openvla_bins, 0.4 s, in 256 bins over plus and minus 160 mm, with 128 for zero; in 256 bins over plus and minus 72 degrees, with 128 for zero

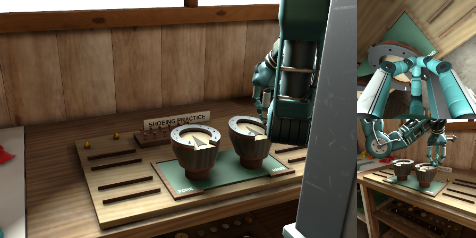R 250 -6 1028, 0 92 39, 63 30 -71, 0, tips 0 -8 153, 7 4 153, -6 4 153. Base. Camera 1417, 0 -92 -38

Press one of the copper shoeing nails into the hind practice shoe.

123 117 127 128 128 128 0 128 125 128 131 130 129 125 130 128 128 128 128
